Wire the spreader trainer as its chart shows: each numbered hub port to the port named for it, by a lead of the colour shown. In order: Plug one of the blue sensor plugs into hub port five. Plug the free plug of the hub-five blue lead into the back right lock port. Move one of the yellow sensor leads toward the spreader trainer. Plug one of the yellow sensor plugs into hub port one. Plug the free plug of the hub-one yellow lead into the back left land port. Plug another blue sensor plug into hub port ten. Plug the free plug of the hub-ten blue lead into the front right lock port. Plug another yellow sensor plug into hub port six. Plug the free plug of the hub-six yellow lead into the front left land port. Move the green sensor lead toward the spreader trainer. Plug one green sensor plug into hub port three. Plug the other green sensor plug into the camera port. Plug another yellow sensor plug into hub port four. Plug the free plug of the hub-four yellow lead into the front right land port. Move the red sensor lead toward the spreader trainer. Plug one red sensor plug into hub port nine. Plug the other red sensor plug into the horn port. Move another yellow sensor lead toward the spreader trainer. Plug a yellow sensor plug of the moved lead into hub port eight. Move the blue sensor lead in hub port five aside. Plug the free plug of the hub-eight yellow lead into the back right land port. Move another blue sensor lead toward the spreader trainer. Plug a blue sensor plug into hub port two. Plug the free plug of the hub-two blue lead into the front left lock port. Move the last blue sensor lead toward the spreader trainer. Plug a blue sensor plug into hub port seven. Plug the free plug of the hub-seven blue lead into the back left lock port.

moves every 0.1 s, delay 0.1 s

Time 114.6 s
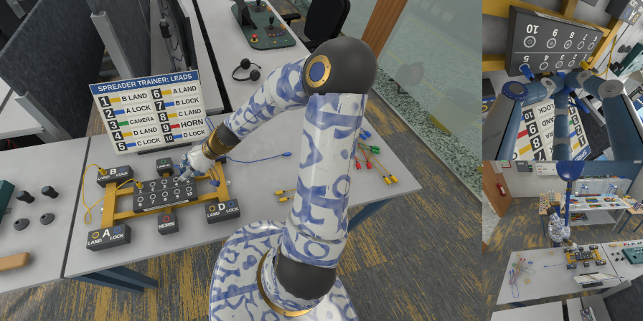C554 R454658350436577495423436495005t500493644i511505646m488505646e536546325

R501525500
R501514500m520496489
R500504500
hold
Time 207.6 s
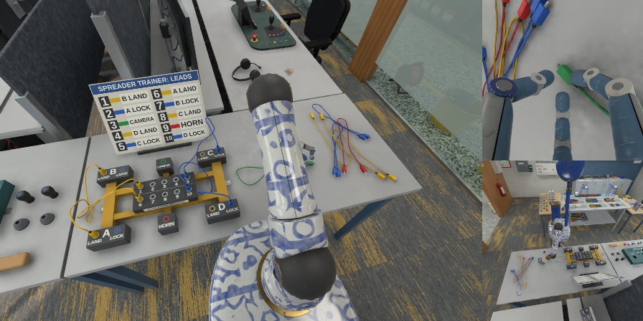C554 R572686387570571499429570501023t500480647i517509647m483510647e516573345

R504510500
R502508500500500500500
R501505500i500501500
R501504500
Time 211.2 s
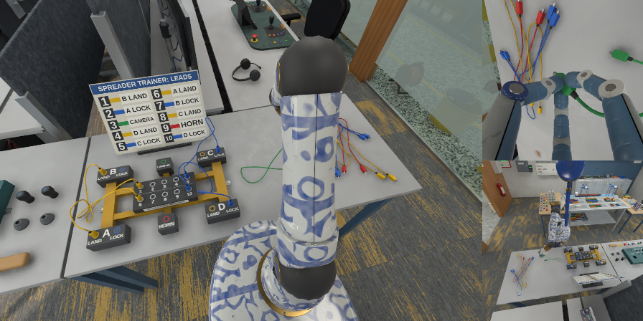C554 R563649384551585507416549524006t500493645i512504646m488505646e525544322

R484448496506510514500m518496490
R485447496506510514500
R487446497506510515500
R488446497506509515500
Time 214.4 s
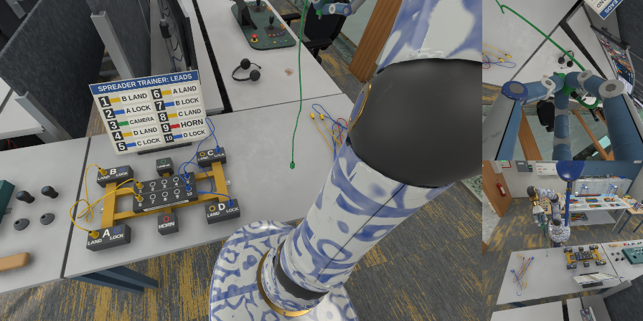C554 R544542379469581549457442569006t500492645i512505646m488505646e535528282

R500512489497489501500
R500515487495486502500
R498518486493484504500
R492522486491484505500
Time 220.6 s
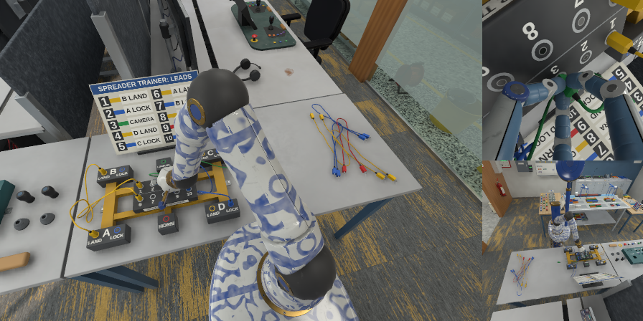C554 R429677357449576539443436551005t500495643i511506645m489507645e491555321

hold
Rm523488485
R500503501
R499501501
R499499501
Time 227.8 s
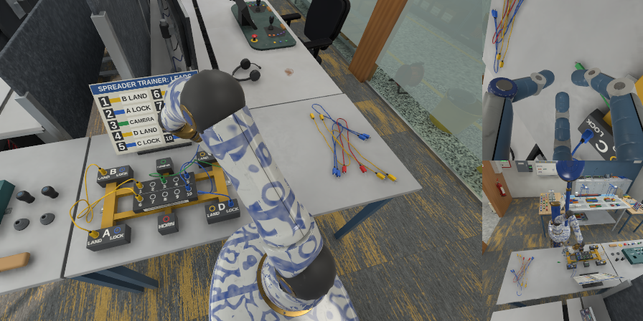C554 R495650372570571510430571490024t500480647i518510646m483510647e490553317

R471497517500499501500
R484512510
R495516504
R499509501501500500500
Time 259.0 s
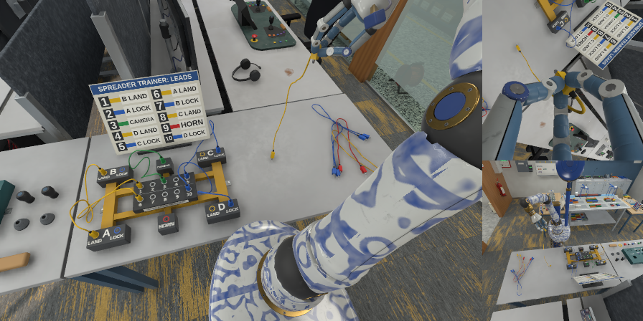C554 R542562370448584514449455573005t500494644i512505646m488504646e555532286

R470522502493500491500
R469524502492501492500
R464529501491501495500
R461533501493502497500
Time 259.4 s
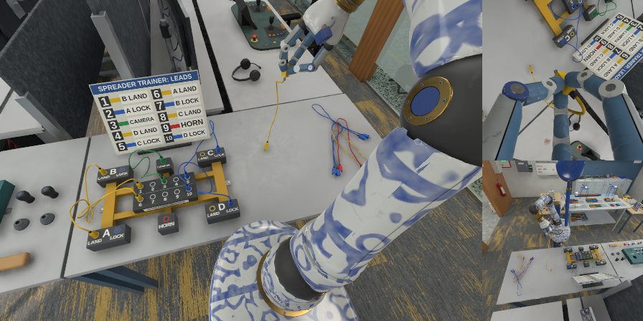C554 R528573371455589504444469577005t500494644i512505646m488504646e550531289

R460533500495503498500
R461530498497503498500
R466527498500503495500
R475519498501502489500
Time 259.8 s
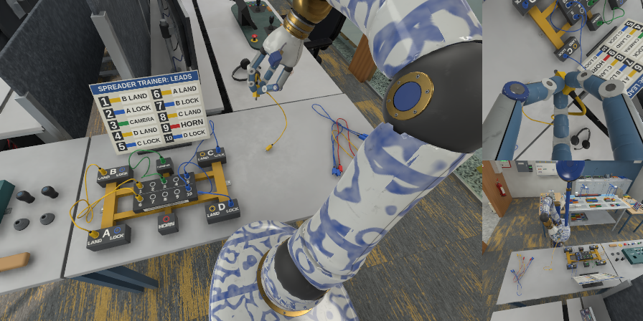C554 R511587371458591497446478581005t500494644i512505646m488504646e547531292

R483511499501502485500
R481512499500502486500
R474518498498502489500
R465525496497503493500
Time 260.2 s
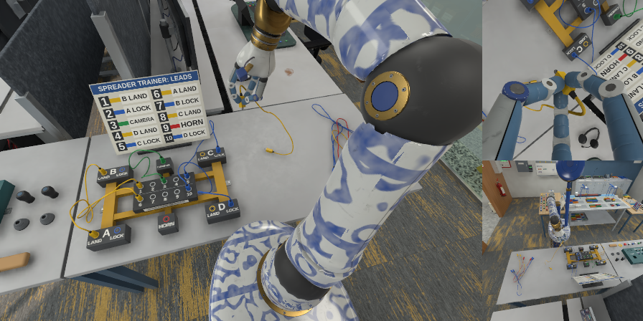C554 R502594370476597498445488583005t500494644i512505646m488504646e542531294

R460529496499503495500e496506520
R462526495502503493500
R465523493504503491500
R463524492506504494500
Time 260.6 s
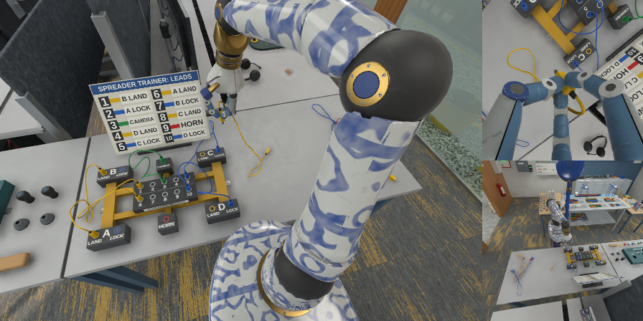C554 R487606368487599497448496585005t500494644i512505646m488504646e539534303

R461526492507504498500
R468521493509503496500
R475515493511503492500
R474516492511503493500
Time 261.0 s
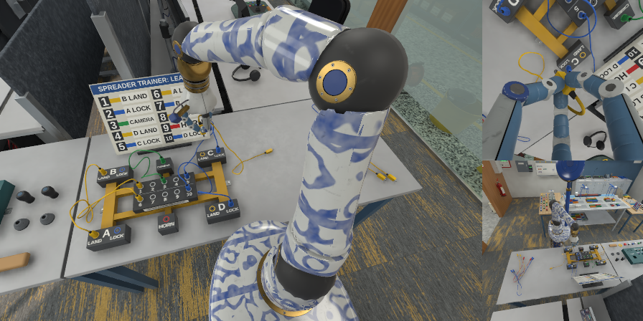C554 R472616366495600507451492587005t500494644i512505646m488504646e531535306

R468520491509503495500
R465522491510503498500
R465523491512503501500
R467525490513502504500e481505503
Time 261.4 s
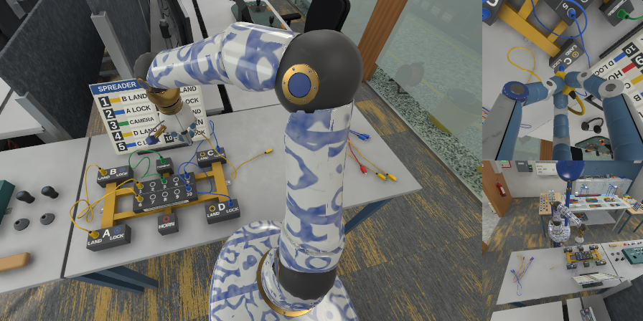C554 R459625363504598522454483587005t500494644i512505646m488504646e521536309

R469528491513501506500
R473530493513501507500
R478530493513501508500
R484532495512500510500
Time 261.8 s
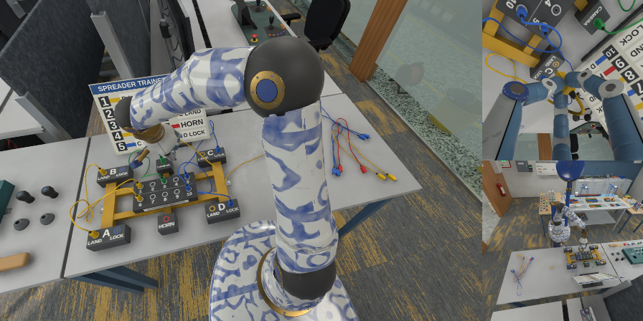C554 R445636360499592540459464583005t500494644i512505646m488504646e512539310

R489534497511499511500
R494535498509498511500e484507502
R498534498508498511500e486509506
R501534499507498509500
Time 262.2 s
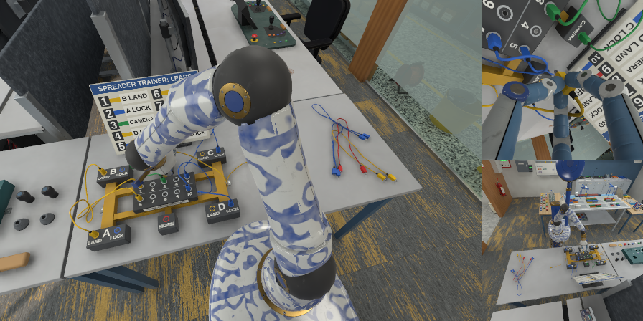C554 R439650359486583553464445576005t500494644i512505646m488504646e504541310

R502533499505498507500
R502530500503498505500
R502525500502499504500
R501514500
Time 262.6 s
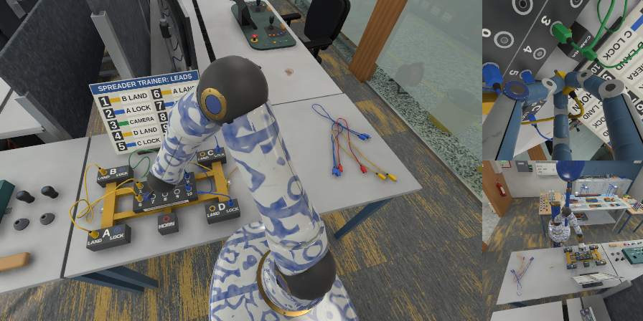C554 R439664358476577559468437571005t500494644i512505646m488504646e498548316

R500505500
hold
hold
hold
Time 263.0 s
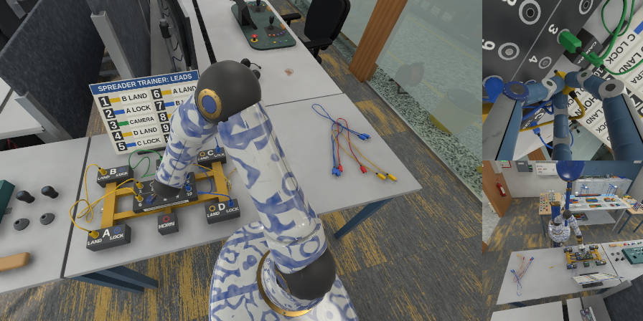C554 R439668358474576559470435570005t500494644i512505646m488504646e496551319

hold
R501499500
R502499501
hold
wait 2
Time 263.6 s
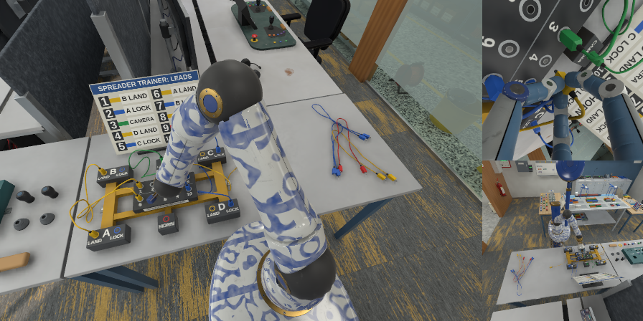C554 R439668358474576559470435570005t500494644i512505646m488504646e497550319

R500504499499501498500
R500508499498502497500
R500510499499501497500
R500509500499501498500
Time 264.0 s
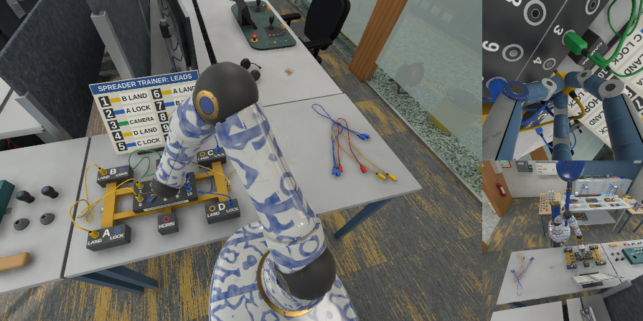C554 R439670358477578558469437572005t500494644i512505646m488504646e495551319

R500507500
R500507500
R500506500
R500506500
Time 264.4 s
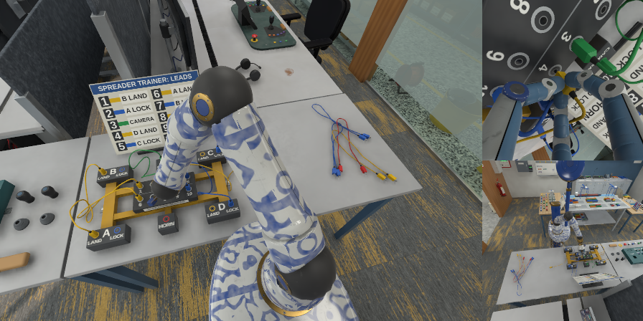C554 R439674358479579558469438572005t500494644i512505646m488504646e493554321

hold
hold
hold
R500504500t500511493i479489486m522490486
R500506500t500512492i477488484m524489484
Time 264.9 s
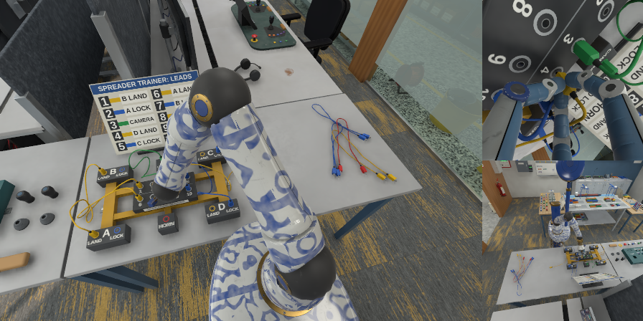C554 R439675358478578558469438572004t500495644i512505646m488505646e493555322

R500507501i476488484m524488484
R500508501t500511493
R500509501
R500509501
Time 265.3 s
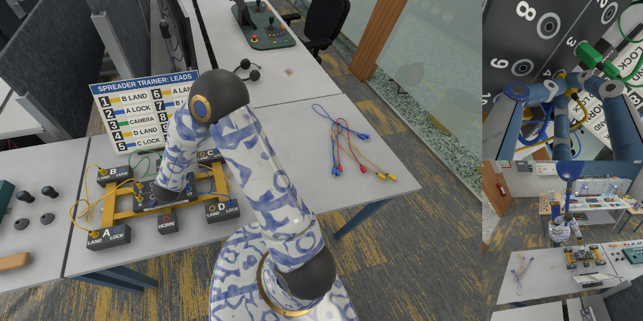C554 R439676358478578558469438572002t500498642i511505646m488504646e492556323

hold
hold
hold
R500502501
R500501501
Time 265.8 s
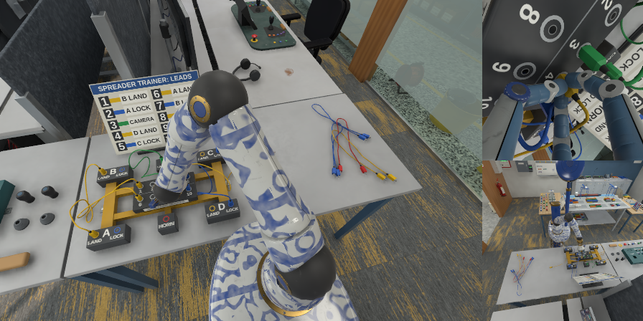C554 R439677358478578558469438572002t500498642i511505646m488504646e491557323

R500499501
R500498501
R500498501
hold
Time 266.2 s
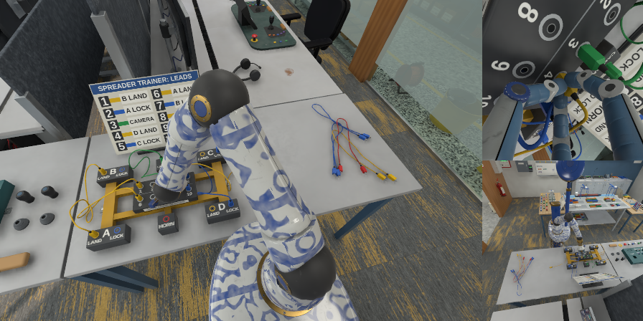C554 R439676358479579558469438572002t500497642i511504646m488503646e492556323

hold
Rt500508495i479491486m521491486
Rt500499499i489496493m511497493
Rt500488503i501504499m499504499
Rt500485504i505506501m495507501
Rt500484504i506507501m494508501
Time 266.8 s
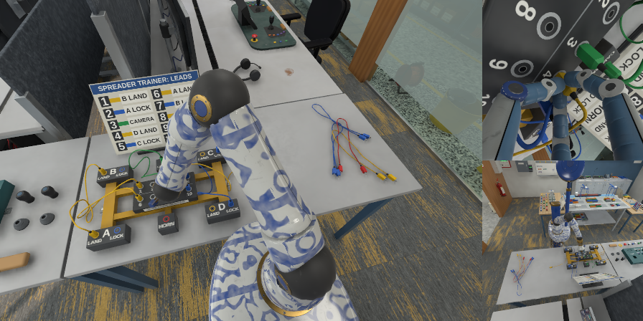C554 R439676358479579558469438572006t500493643i512504645m487503645e492556323

Rt500493502i505506502m495507502
Rt500496501i502502501m496505501
Rm497503501
R501497497t500496502
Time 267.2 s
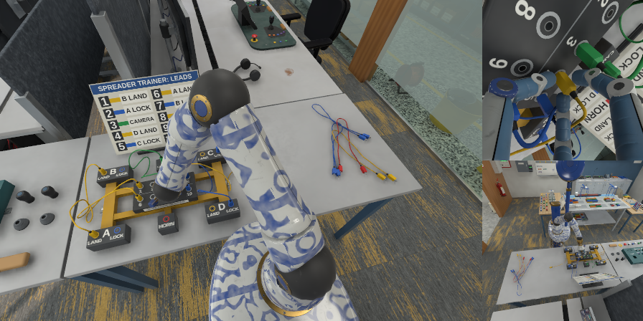C554 R439676358478579558469438572023t500483645i518511647m483511647e492556323

R503491493t500495502
R505485489500500499500m499500500
R506482487t500501500m500498500
R506475486499500498500m501498500
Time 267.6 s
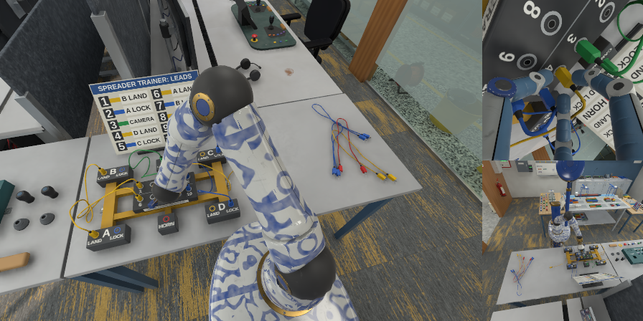C554 R440672355479579558468438572028t500478647i518511647m481513647e494553320

R506465486498501497500m502498500
R509458489498500494500
R512458493497497489500
R515464498496495485500
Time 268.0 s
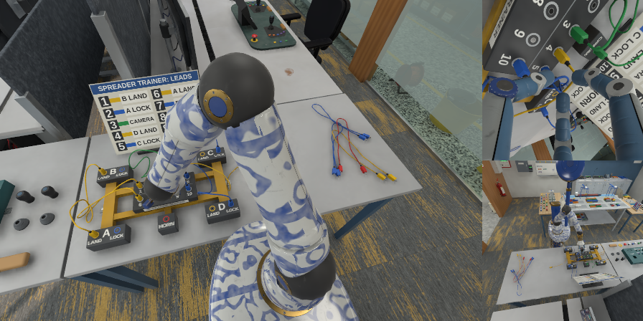C554 R444659350482580557466441573025t500480647i518511647m482511647e501542309

R516473501496493484500
R518480503495492484500
R518485504495492484500
R518488506495491484500
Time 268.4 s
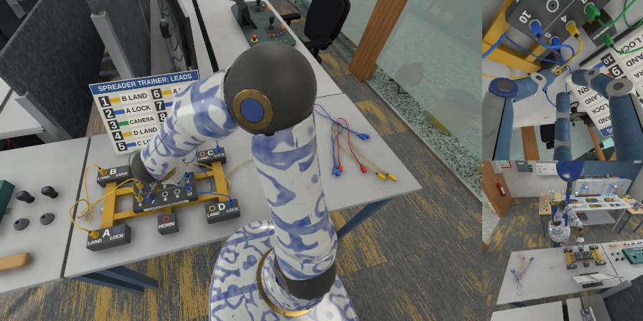C554 R451646349495586551447454571024t500480647i518511647m483510647e509535301

R518490507494491484500
R519492507494491485500
R520494508493491485500
R519495509493491485500
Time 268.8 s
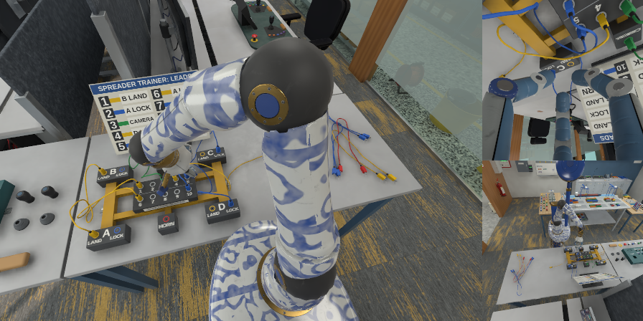C554 R459642352509589544429474566024t500480647i518511647m483510647e513535302

R519497509493491485500
R520498509494491486500
R520498510493491486500
R521499510493491486500
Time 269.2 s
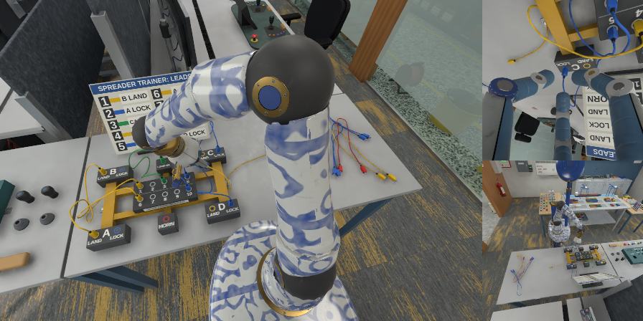C554 R468640355522590537418497556024t500480647i518511647m483510647e514536305

R521500511492490486500
R521501511492490487500
R521501511492491487500
R521501511491491487500
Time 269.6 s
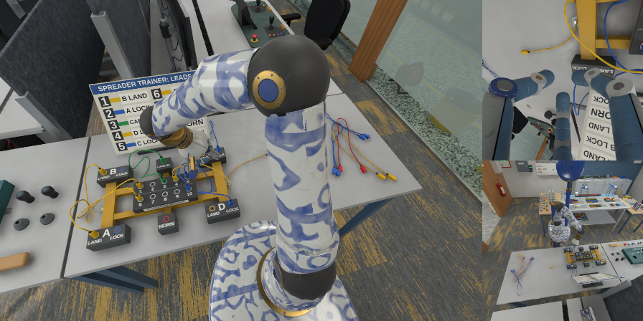C554 R478640360535588531412520543024t500480647i518511647m483510647e515538310

R521501512491490488500
R522502511491490488500
R522502511490491488500
R522503511489491488500
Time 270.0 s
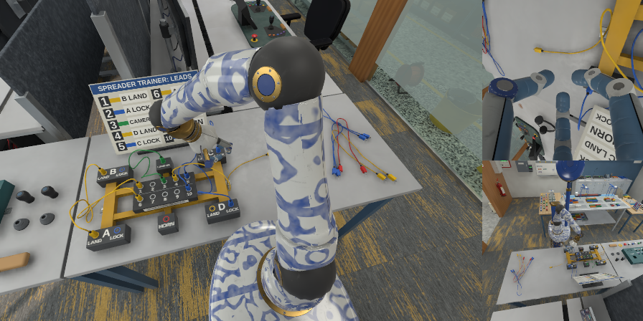C554 R487641364547585525413541525024t500480647i518511647m483510647e515541316

R522503511490492488500
R522504511490492488500e502512518
R522505511489492488500
R524509512488492489500
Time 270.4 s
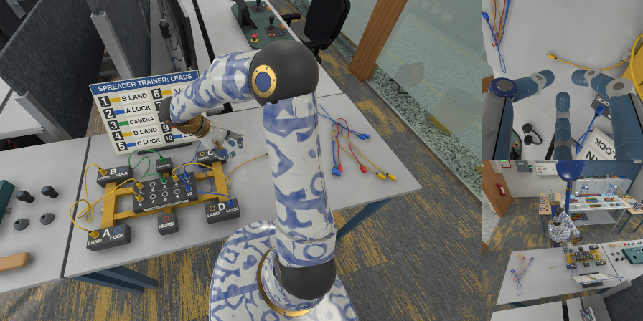C554 R497642369559579518419559507024t500480647i518511647m483510647e516545322

R524513511489493489500
R522518509492495492500
R516522505496498496500
R511518502
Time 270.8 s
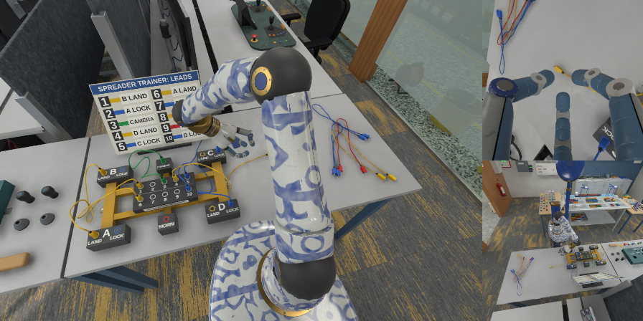C554 R508647373569572512429570488024t500480647i518511647m483510647e516552329

hold
R501501500
hold
hold
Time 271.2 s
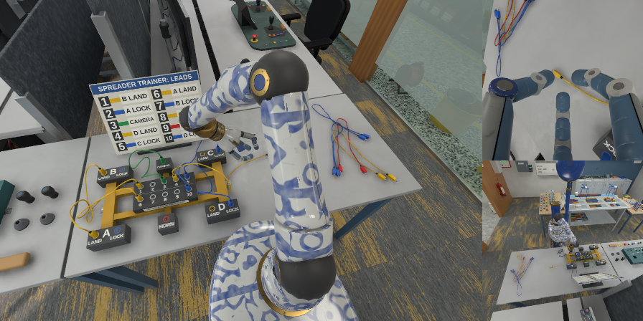C554 R510652374569571512430570488024t500480647i518511647m483510647e516554332

R505502509500498500500
R512504520500496500500
R518506530501494500500
R521509535501493500500
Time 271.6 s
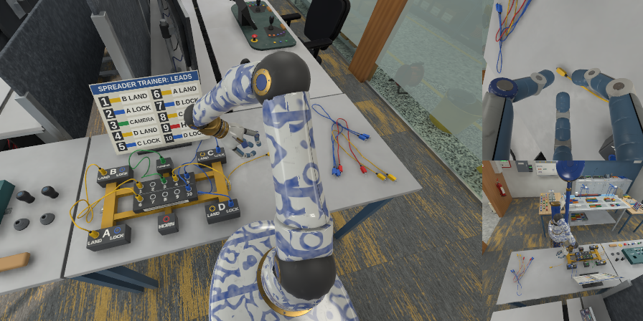C554 R514653380569571514431571485024t500480647i518511647m483510647e517555333

R522513536500493500500
R520518534500493500500
R515529525501494500500e507521517
R508539515
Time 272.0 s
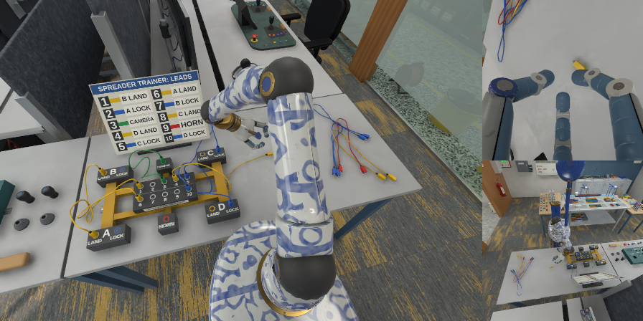C554 R523660395568571521433571478024t500480647i518511647m483510647e521560338

R504543507501498500500
R501541502
R499533499
R499524499
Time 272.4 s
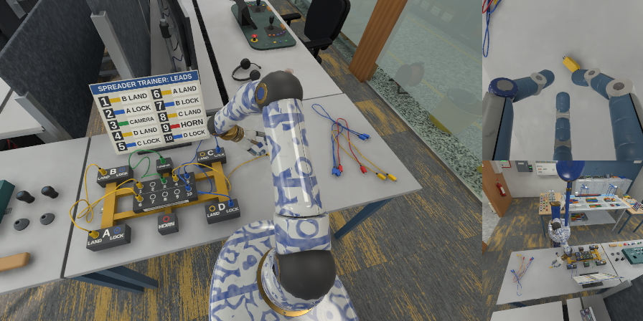C554 R524678397567570522433571477024t500480647i518511647m483510647e520571345

R500513499
hold
hold
hold
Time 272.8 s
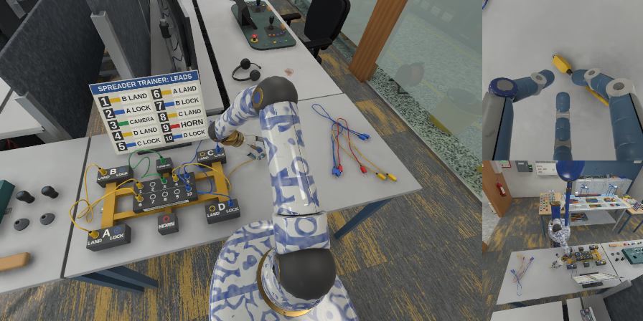C554 R524682397567570523433571477024t500480647i518511647m483510647e519575347

hold
hold
R499500500
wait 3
R508503502
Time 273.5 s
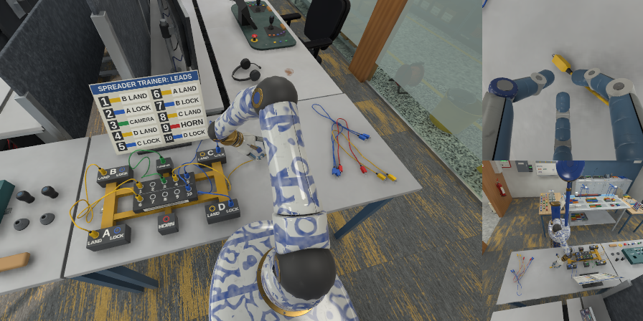C554 R524682397567571523433571477024t500480647i518511647m483510647e519575347

R516506505500500501500
R519508506e513505504
R517508505
R512510504
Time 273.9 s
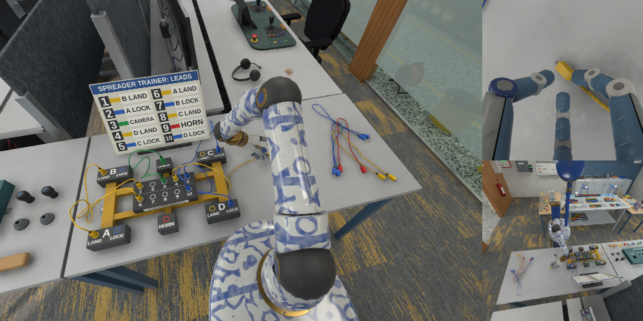C554 R529685399567571523433570477024t500480647i518511647m483510647e522576348

R508511503
R505510501
R503508501
R501506500
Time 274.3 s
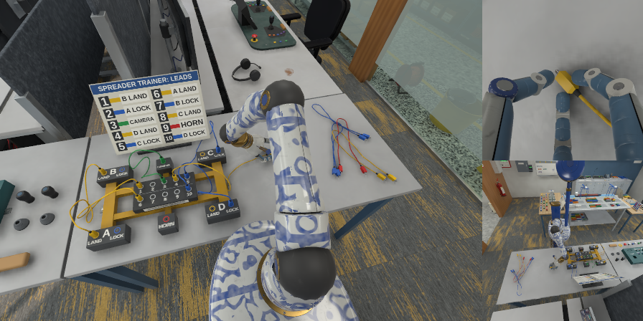C554 R533689400567571523433570477024t500480647i517510647m483510647e524579350

Ri500502500
hold
Ri500505501m499504501
Rt500504499i498503501m502503501
Rt500506499i496501501m504501501
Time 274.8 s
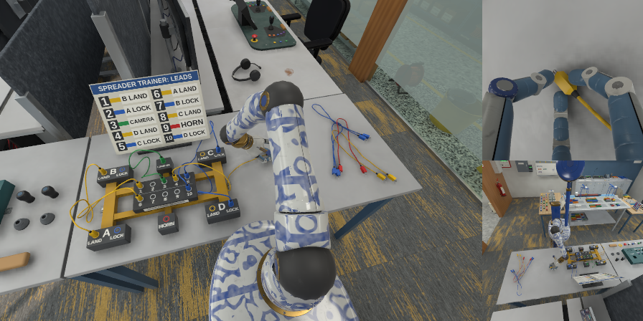C554 R533690400566571523433570477021t500480647i517507645m484507646e523580350

Rt500506500
Rt500504500i496501501m504500501
Rt500504500i496501501m504500501
Rt500505500i500503501m500503501
Rt500505500
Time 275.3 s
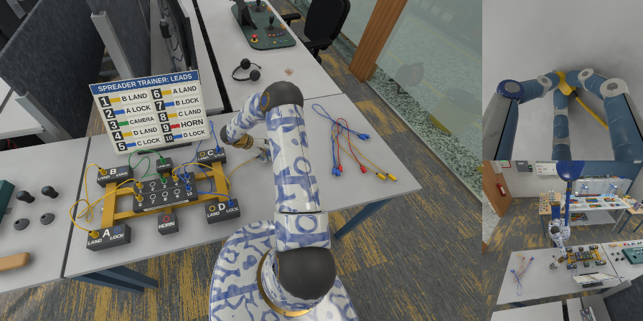C554 R533690400566571523433570477011t500487647i513505646m487504647e523580350

Rt500502499i495500498m506500498
Rt500506496i489496495m512496495
Rt500510493i483493491m517492490
R500500500
